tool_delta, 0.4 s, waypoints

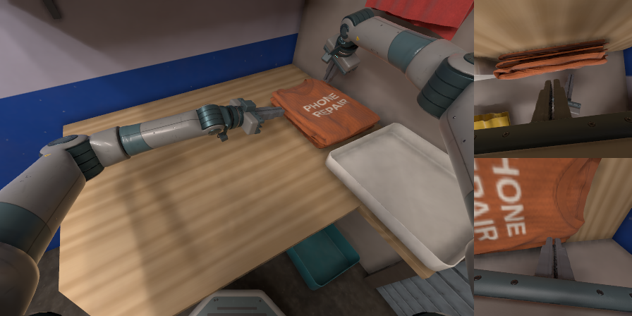R 371 443 789, 11 88 47, -45 -37 81, 4. L 143 445 574, 84 26 47, -49 -1 87, 5. Base. Head 0 50. Camera 1346, 0 77 64, 100 0 0

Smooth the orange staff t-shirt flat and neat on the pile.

R509521516486503505503 L500500500500500500503 B500500500
